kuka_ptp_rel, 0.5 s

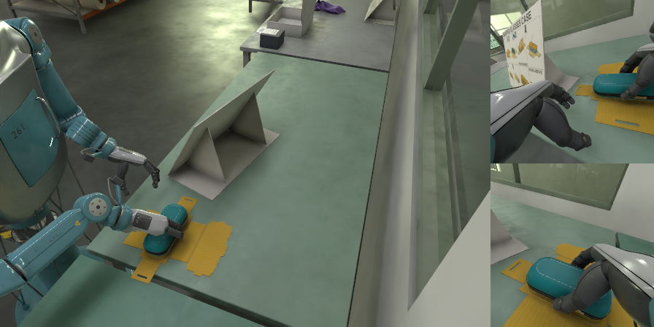R joints 31 44 -57 115 8 -59 98, 476 -143 35, 18 47 -87, 94 -34 1, 65, tips 15 5 124, 21 85 125, 4 86 125. L joints 15 6 -54 120 -22 -92 79, 385 -11 62, 14 -35 -93, -93 -37 0, 69, tips 15 -5 124, 21 -89 126, 4 -89 125. Torso joints 321. Base. Camera 672 -751 799, 3 75 -66, 100 -3 1

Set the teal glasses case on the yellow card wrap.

R: PTP_REL {A1 -0.03, A2 0.03, A3 0.01, A4 0.08, A5 -0.03, A6 -0.03, A7 0.03}
R: GRIP(74.2)
R: SET_thumb({thumb_x 0.1, thumb_y -15.5, thumb_z -0.1})
R: SET_index({index_x 0.2, index_y 12.7, index_z 0.0})
R: SET_middle({middle_x 0.0, middle_y 9.4, middle_z 0.1})
L: PTP_REL {A1 -0.02, A2 0.00, A3 -0.03, A4 0.06, A5 -0.05, A6 -0.04, A7 0.00}
L: GRIP(69.3)
